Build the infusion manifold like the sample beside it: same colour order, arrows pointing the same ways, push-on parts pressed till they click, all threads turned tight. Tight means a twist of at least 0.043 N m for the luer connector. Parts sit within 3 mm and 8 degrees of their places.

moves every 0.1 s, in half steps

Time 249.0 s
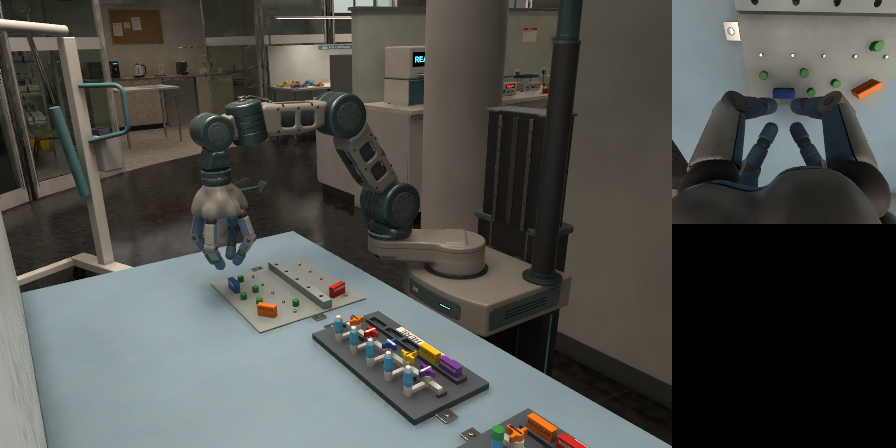C519 R437602504500600500480500402032t500474657i525500657m500525658r474500657e498535542

hold
hold
R507518504
R516536510
R514546510
R509544508
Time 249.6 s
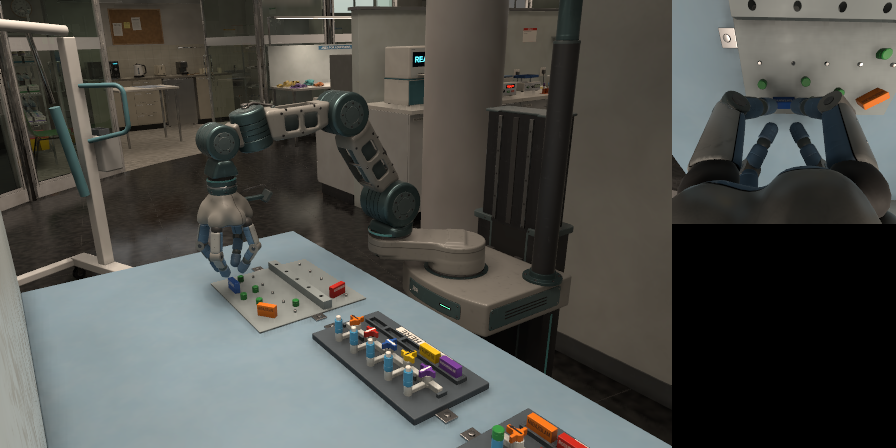C519 R439608505500600500480500402032t500474657i525500657m500525658r474500657e499535544

R505538503
R502526501
R500518500
R498512501t500505500i495500500m500495500r505500500
hold
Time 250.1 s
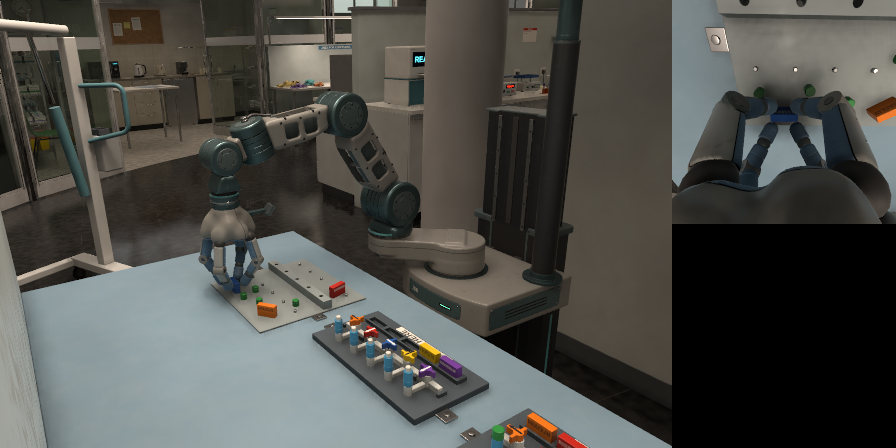C519 R440615505500600500480500402030t500475657i525500658m500524658r475500657e499535544

R500500500t500505500i495500500m500495500r505500500
Rt500505500i495500500m500495500r505500500
Rt500505500i495500500m500494500r505500500
Rt500502499i496500498m500496498r504500498
Rt500504497i492500495m500491495r508500495
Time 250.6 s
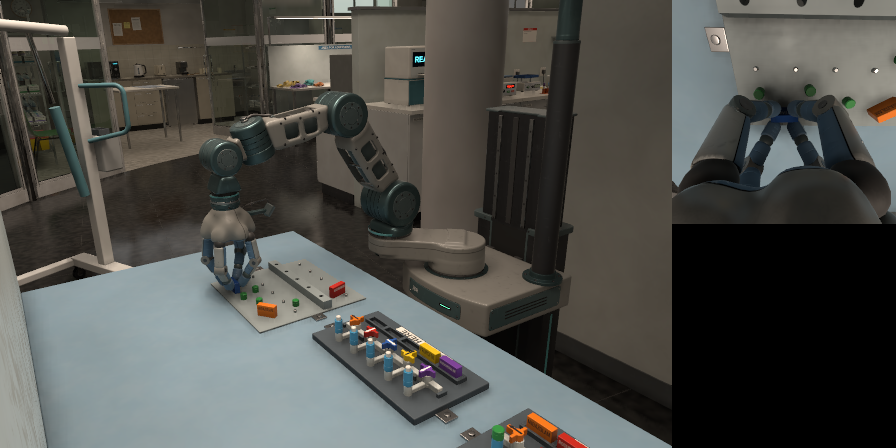C519 R440615505500600500480500402020t500481658i520500658m500520659r480500658e499535544

Rt500506496i489500494m500489494r511500494
Rr510500495
hold
hold
R500492500
R500482500
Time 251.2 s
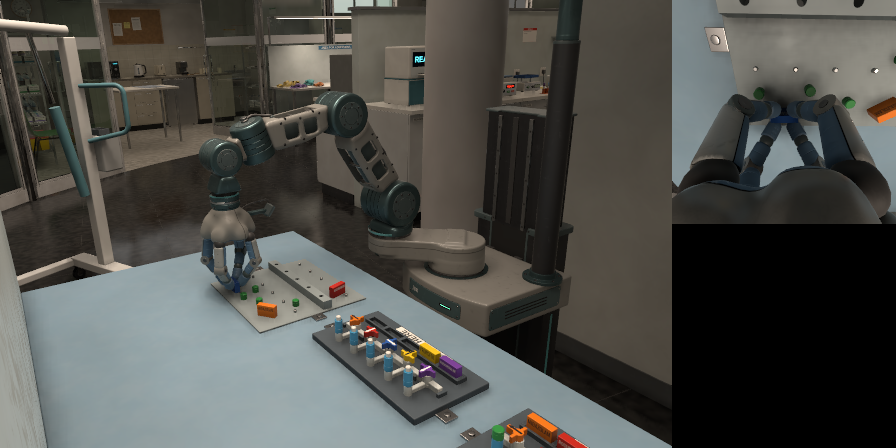C519 R439615505500600500480500402018t500481657i519500657m500519657r481500657e499535544

R500470500
R504458499
R514440491
R527430479
R552440459
